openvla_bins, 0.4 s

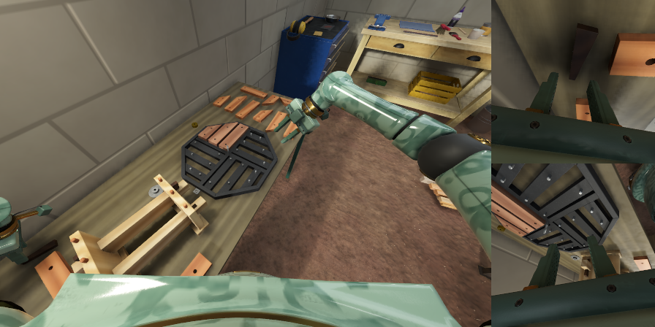R 129 -105 601, -57 50 66, 45 85 -25, 40. L -686 272 505, -30 77 56, 67 59 -45, 41. Base. Camera 617, 0 -61 -80

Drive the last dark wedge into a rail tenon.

128 128 128 128 128 128 93 127 130 130 128 128 128 96 128 128 128
